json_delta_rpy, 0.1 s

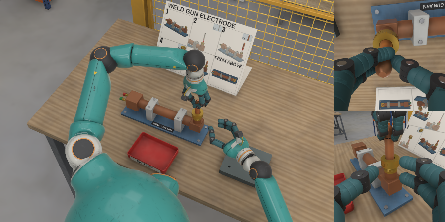R 471 42 184, 29 95 -11, 96 -29 0, 24, tips 0 -21 146, 12 20 147, -12 20 147. L 501 161 201, 8 0 -100, -10 100 -1, 2, tips 0 9 144, 12 -2 144, -12 -19 148. Base. Camera -257 -397 1356, 45 42 -79, 65 -76 -3

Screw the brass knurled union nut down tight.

{"left": {"position": {"x": -0.2, "y": 0.3, "z": -2.3}, "grip": 0.00}}
